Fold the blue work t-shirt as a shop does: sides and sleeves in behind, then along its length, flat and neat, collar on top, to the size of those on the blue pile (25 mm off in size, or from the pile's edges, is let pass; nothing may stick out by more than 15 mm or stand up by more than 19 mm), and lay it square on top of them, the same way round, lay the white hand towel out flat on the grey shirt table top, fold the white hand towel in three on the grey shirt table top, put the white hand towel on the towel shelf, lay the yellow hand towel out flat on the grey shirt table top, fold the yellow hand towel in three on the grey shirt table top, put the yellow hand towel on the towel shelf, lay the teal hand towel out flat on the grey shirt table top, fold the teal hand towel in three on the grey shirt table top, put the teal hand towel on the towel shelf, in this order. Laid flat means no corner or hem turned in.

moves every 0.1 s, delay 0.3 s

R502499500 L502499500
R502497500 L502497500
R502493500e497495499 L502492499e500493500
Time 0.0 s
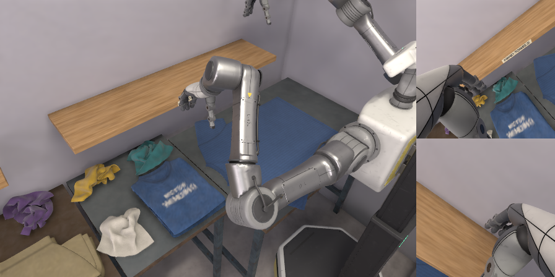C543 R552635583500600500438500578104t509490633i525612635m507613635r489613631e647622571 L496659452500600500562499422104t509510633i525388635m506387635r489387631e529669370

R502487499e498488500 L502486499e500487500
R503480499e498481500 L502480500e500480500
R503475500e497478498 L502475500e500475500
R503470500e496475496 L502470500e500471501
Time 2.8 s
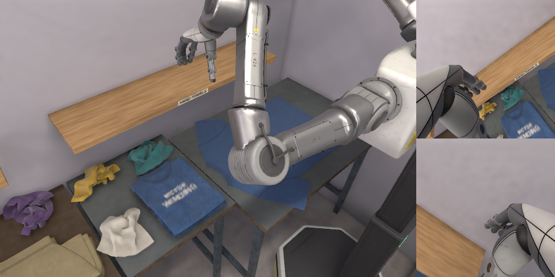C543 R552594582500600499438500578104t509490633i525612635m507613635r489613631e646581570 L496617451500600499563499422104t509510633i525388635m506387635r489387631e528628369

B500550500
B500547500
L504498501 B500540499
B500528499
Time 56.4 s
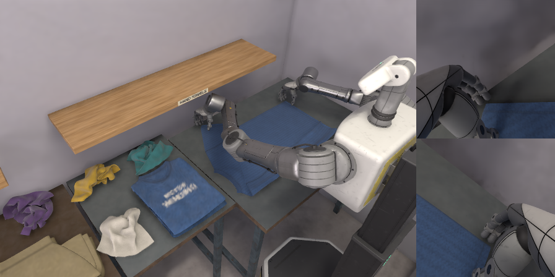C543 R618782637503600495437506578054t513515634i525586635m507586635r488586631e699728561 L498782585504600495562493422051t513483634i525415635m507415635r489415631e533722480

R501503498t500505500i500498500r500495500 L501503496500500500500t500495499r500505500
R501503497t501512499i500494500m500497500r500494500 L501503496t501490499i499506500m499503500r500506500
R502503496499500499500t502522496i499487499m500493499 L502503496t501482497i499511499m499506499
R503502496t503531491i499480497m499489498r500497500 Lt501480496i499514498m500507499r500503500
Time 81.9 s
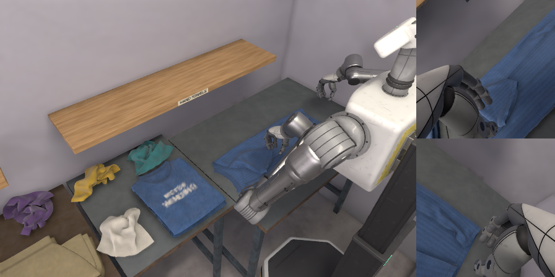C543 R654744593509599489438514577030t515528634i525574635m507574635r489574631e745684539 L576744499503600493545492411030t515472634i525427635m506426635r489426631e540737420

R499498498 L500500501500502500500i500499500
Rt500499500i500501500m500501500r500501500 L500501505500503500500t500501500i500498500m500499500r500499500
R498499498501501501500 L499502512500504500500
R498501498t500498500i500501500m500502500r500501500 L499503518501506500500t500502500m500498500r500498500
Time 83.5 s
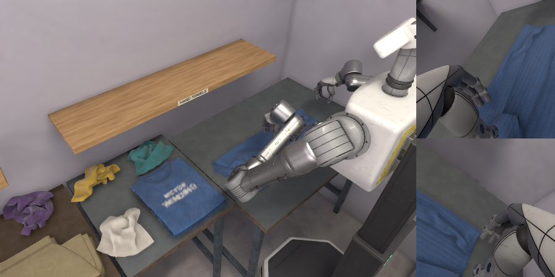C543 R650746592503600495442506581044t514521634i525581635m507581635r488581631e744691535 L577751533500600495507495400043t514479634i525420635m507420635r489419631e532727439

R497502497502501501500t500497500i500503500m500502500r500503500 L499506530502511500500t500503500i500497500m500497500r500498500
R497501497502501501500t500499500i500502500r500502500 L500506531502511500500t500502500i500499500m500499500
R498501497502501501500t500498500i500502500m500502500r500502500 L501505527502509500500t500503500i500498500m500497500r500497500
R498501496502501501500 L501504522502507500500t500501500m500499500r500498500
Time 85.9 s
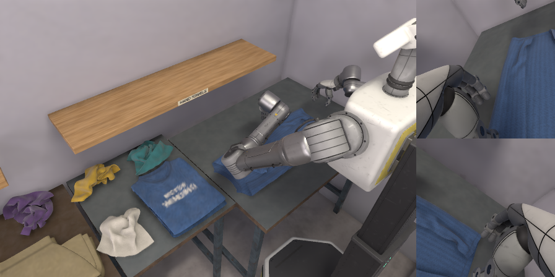C543 R648748591500600499444500583054t513516634i525585635m507586635r488586631e742700531 L576756558500600499480499402054t513484634i525414635m507414635r489414631e530718455

R479498501500497500500 L484499493501497500500 B497501484
R478499501501497500500 L482499493501496500500 B497500482
R477499501501496500500 L482499492500496500500 B497500481
R476499502500496500500 L481499492500496500500 B497501481
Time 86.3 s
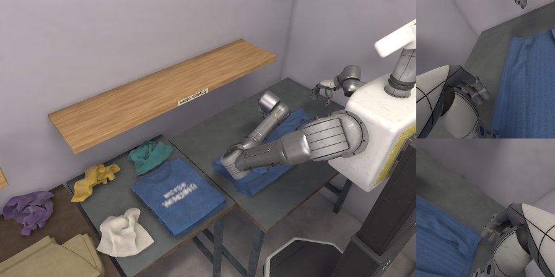C543 R647748591500600499444500583054t513516634i525585635m507586635r488586631e741703530 L576756557500600499480499402054t513484634i525414635m507414635r489414631e529719455

R475499503500496500500 L480499492500496500500e489497491 B497501480
R472498502500495500500 L478499491500496500500 B497500479
R472498502500495500500 L477499491500495500500 B496500478
R472499502500495501500 L478499491500495500500 B496501477
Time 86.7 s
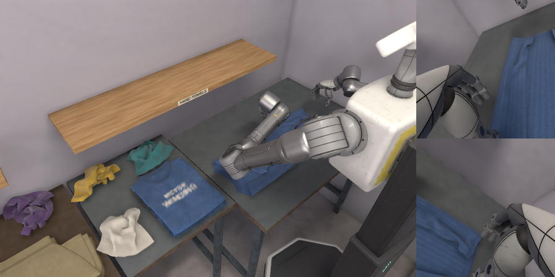C543 R647748591500600500444500583054t513516634i525585635m507586635r488586631e740706529 L576756557500600500481500402054t513484634i525414635m507414635r489414631e527719456

R472499502501495501500 L477500490500495500500 B496501477
R470498502501495500500 L476499489500495500500 B496501476
R468498502500495500500 L475499490500495500500 B496500476
R468498502500495500500 L476499490500495500500 B496501475
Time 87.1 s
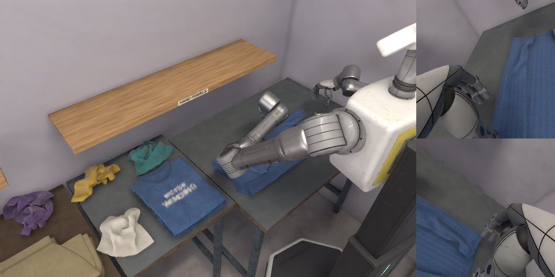C543 R647748591499600499444500583054t513516634i525585635m507586635r488586631e739708527 L575756557500600500481500402054t513484634i525414635m507414635r489414631e525719456

R468499503500495501500 L475500490500495501500 B496501475
R468499503500495500500 L474499489500495500500 B496501474
R467498502501495500500 L473499489500495500500 B496500474
R467498502501495500500 L474499490500495500500 B496500474
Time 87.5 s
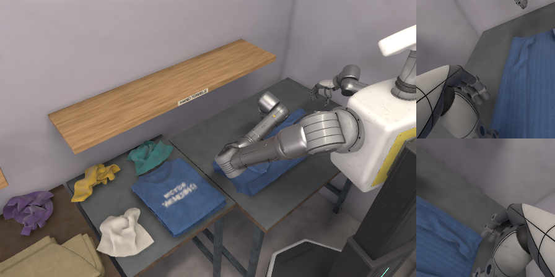C543 R646748591500600499443500582054t513516634i525585635m507586635r488586631e736710525 L575756557500600500481500402054t513484634i525414635m507414635r489414631e524719457

R467499502500494501500 L474500489500494500500 B496501474
R467499503500494501500 L474500489500494500500 B496501474
R467499503500495500500 L473499489500494500500e487494487 B495501473
R466498502501495500500 L474499489499495501500e486494487 B495500473
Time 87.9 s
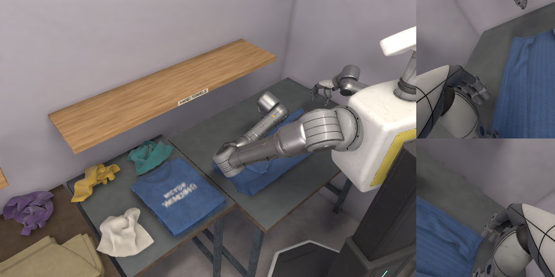C543 R646748591500600499443500582054t513516634i525585635m507586635r488586631e734711523 L575756557500600500481500402054t513484634i525414635m507414635r489414631e522718457

R467498502501495500500 L475499489500495501500e488495486 B496501474
R468499503501495500500 L475499489500495500500e489497485 B496501474
R468499503500494500500 L474499490500495500500 B496501474
R468499502500494501500 L474500490500495500500 B496500474
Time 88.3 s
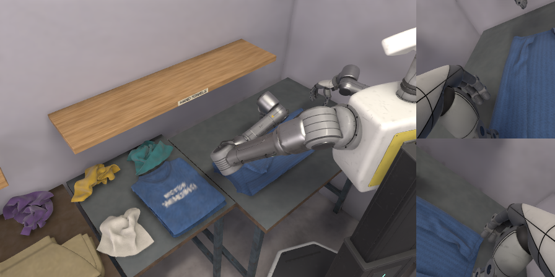C543 R645748591500600500443500582054t513516634i525585635m507586635r488586631e732712520 L574756556500600500482499402054t513484634i525414635m507414635r489414631e519717459

R469498502500495501500e477496514 L475499490500494500500 B496501475
R469499502500495501500 L476499490500494500500 B496501475
R470498502501495500500 L476499489500495500500 B496501476
R471498502501495500500 L477499490500495500500 B496500476
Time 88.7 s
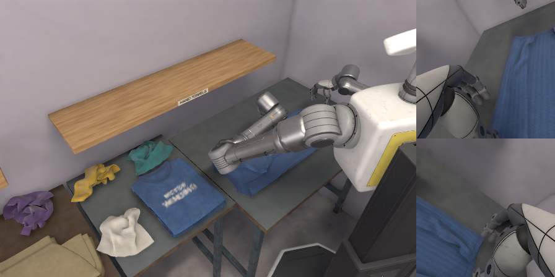C543 R645748591500600499443501582054t513516634i525585635m507586635r488586631e729711517 L574756556500600500482500402054t513484634i525414635m507414635r489414631e518716459

R472499502500495500500 L478500490499495501500 B496500477
R473499502500496501500 L479499491500496501500 B496500477
R473499502500496501500 L479500491500496500500 B496501478
R474499502501496500500 L480499492500496500500 B497501479
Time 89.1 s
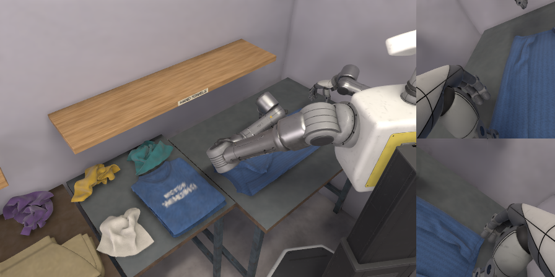C543 R644748591500600499442501582054t513516634i525585635m507586635r488586631e727710515 L573756556500600499482499402054t513484634i525414635m507414635r489414631e516714460

R475499502501496500500 L481499491500496500500 B497501480
R476499502501496500500 L481499492500496500500 B497500481
R479499502500496500500 L483499493500496500500 B497500481
R480498501500496501500 L484499493500496501500 B497500483
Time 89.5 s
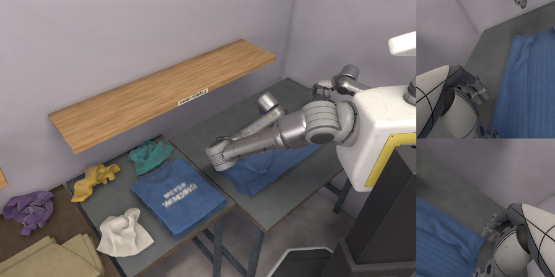C543 R644748591500600500443500582054t513516634i525585635m507586635r488586631e725709512 L573756556500600500482500402054t513484634i525414635m507414635r489414631e514712460

R481499501500497501500 L485499493500496501500 B497501484
R481499500501497500500 L486499493500497500500 B497501485
R483498501501497500500 L487499494500497500500 B498500485
R485499501500497500500 L488499494500497500500e493494495 B498500487
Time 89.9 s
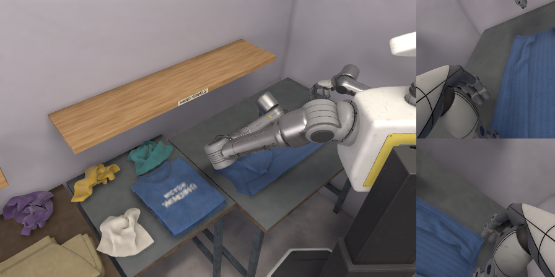C543 R644748591499600499442500582054t513516634i525585635m507586635r488586631e723707510 L573756556500600499483499402054t513484634i525414635m507414635r489414631e514711460

R487499501500498500500 L490498495e494494496 B498500488
R488499500500498500500 L490499495500498500500e495495495 B498501489
R489498500501498500500 L491499495500498500500 B499500490
R491499500 L493499496500498500500 B499500492
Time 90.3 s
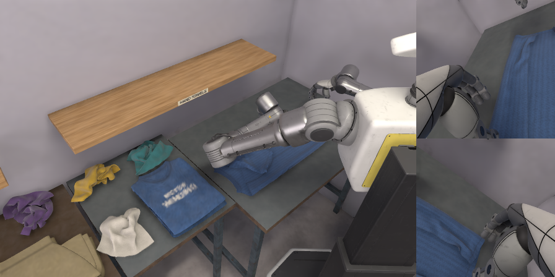C543 R644748591500600499442501582054t513516634i525585635m507586635r488586631e721706508 L573756556500600499482499402054t513484634i525414635m507414635r489414631e512709461

R492499500500499501500 L495499497 B499500493
R495499500500499501500 L496499497500499501500 B499500494
R496498499500499500500 L496499497 B499500496
R497499499 L498499498500499500500 B499500498
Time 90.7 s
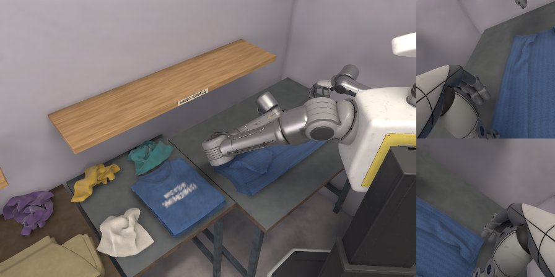C543 R644748591500600500443500582054t513516634i525585635m507586635r488586631e720706507 L573756556500600499482499402054t513484634i525414635m507414635r489414631e512708462

L499499498 B500500498
hold
R501499499
hold
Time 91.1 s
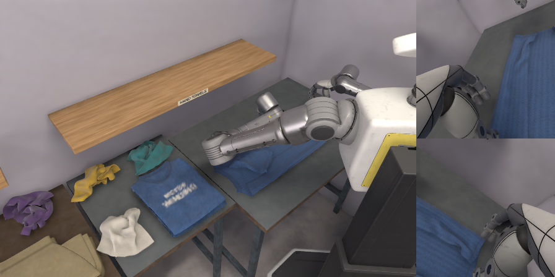C543 R644748590500600499443500582054t513516634i525585635m507586635r488586631e719705506 L573756555500600499483499402054t513484634i525414635m507414635r489414631e512708462

hold
R502499497500501500500 L501498501
R504500496500502500500 L503498503500501500500
R507502495500504500500 L507499507500503500500
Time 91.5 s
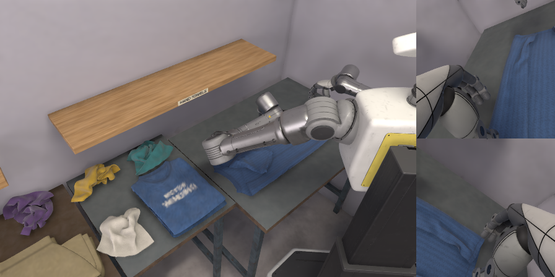C543 R644748591500600499443500582054t513516634i525585635m507586635r488586631e719705506 L573757556500600499483499402054t513484634i525414635m507414635r489414631e512708462

R509503494500506500500 L510499511500505500500
R511505492500509500500 L513500516500506500500
R512506490500511500500 L515500519500507500500
R513507488500513500500 L518501523501508500500
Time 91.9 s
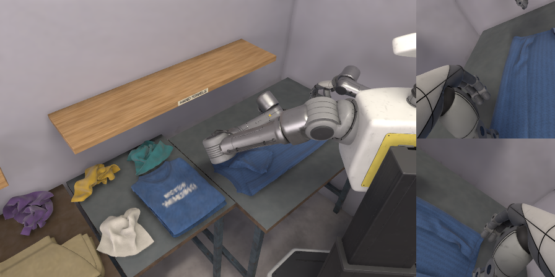C543 R646749589500600499447500585054t513516634i525585635m507586635r488586631e721707504 L575756559500600499479499402054t513484634i525414635m507414635r489414631e513708465

R515509488500514500500 L520502524501509500500
R515509488500515500500 L521502525501510500500
R513508488500515500500 L521500525500510500500
R512508489500515500500 L521500524501510500500
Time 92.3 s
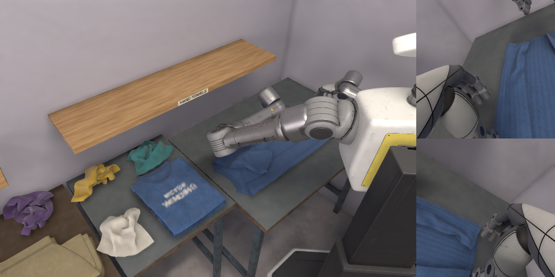C543 R651752585499600499463500593054t513516634i525585635m507586635r488586631e723713499 L582758568500600499468499405054t513484634i525414635m507414635r489414631e518708475

R511508489500514499500 L522502522501510500500
R511508490500514499500 L523504522501510500500
R510508490501515500500 L524504522500510500500
R509510492500515500500 L525503522501510500500
